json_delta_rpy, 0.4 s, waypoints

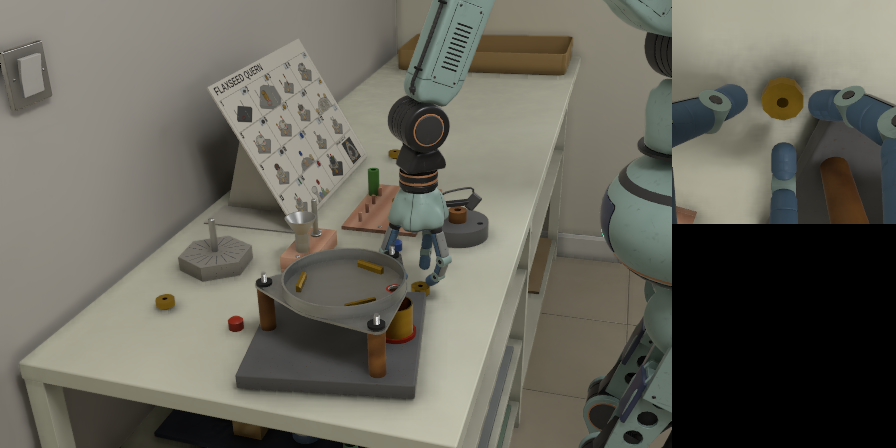R 376 259 42, 0 0 -100, 2 100 0, 42, tips 0 -34 146, 23 13 145, -23 13 145. Base. Camera 88 1356 647, 33 -85 -41, -94 -34 -5

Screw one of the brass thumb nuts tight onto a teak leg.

{"arm": {"position": {"x": -2.1, "y": -1.6, "z": -14.1}, "grip": 0.31, "thumb": {"thumb_x": 0.0, "thumb_y": 3.2, "thumb_z": 0.9}, "index": {"index_x": 3.8, "index_y": 2.0, "index_z": 0.9}, "middle": {"middle_x": -4.0, "middle_y": 2.1, "middle_z": 0.9}}}
